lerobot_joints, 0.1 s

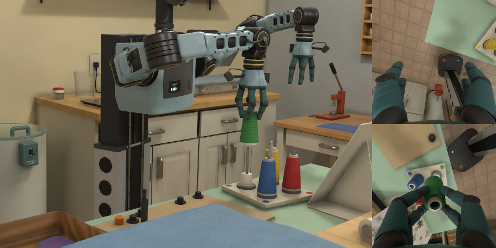R joints 109 39 -93 105 106 -95 -76, 439 -124 245, 1 -1 -100, -79 62 -1, 18, tips 19 -15 130, 19 19 130, -19 18 131, -19 -16 131. L joints 141 57 -122 98 117 -99 126, 448 300 315, 0 0 -100, 0 -100 0, 112, tips 19 66 131, 19 -66 131, -19 -66 131, -19 66 131. Torso joints 710. Base. Camera 1076 -1655 524, -48 86 -19, 87 49 3
{"right_j1.pos": 109.2, "right_j2.pos": 39.5, "right_j3.pos": -93.1, "right_j4.pos": 105.3, "right_j5.pos": 106.0, "right_j6.pos": -95.4, "right_j7.pos": -75.8, "right_grip.pos": 16, "right_thumb_x.pos": 19.2, "right_thumb_y.pos": -15.2, "right_thumb_z.pos": 130.3, "right_index_x.pos": 18.6, "right_index_y.pos": 18.7, "right_index_z.pos": 130.5, "right_middle_x.pos": -18.6, "right_middle_y.pos": 18.0, "right_middle_z.pos": 131.2, "right_ring_x.pos": -18.6, "right_ring_y.pos": -15.8, "right_ring_z.pos": 130.7, "left_j1.pos": 140.9, "left_j2.pos": 57.0, "left_j3.pos": -122.3, "left_j4.pos": 98.5, "left_j5.pos": 117.0, "left_j6.pos": -98.5, "left_j7.pos": 125.8, "left_grip.pos": 100, "left_thumb_x.pos": 18.6, "left_thumb_y.pos": 66.1, "left_thumb_z.pos": 131.0, "left_index_x.pos": 18.6, "left_index_y.pos": -66.1, "left_index_z.pos": 131.0, "left_middle_x.pos": -18.6, "left_middle_y.pos": -66.1, "left_middle_z.pos": 131.0, "left_ring_x.pos": -18.6, "left_ring_y.pos": 66.1, "left_ring_z.pos": 131.0, "t1.pos": 709.6, "forward.pos": 0.0, "left.pos": 0.0, "turn_left.pos": 0.0}

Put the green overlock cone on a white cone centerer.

{"right_j1.pos": 108.9, "right_j2.pos": 38.9, "right_j3.pos": -92.8, "right_j4.pos": 106.3, "right_j5.pos": 106.4, "right_j6.pos": -94.7, "right_j7.pos": -74.2, "right_grip.pos": 3, "right_thumb_x.pos": 18.5, "right_thumb_y.pos": -3.9, "right_thumb_z.pos": 126.1, "right_index_x.pos": 18.6, "right_index_y.pos": 0.8, "right_index_z.pos": 123.2, "right_middle_x.pos": -18.6, "right_middle_y.pos": -2.8, "right_middle_z.pos": 122.4, "right_ring_x.pos": -18.6, "right_ring_y.pos": 3.0, "right_ring_z.pos": 122.2, "left_j1.pos": 140.9, "left_j2.pos": 57.1, "left_j3.pos": -122.3, "left_j4.pos": 98.5, "left_j5.pos": 117.0, "left_j6.pos": -98.5, "left_j7.pos": 125.8, "left_grip.pos": 100, "left_thumb_x.pos": 18.6, "left_thumb_y.pos": 66.1, "left_thumb_z.pos": 131.0, "left_index_x.pos": 18.6, "left_index_y.pos": -66.1, "left_index_z.pos": 131.0, "left_middle_x.pos": -18.6, "left_middle_y.pos": -66.1, "left_middle_z.pos": 131.0, "left_ring_x.pos": -18.6, "left_ring_y.pos": 66.1, "left_ring_z.pos": 131.0, "t1.pos": 709.7, "forward.pos": 0.1, "left.pos": 0.2, "turn_left.pos": 0.0}
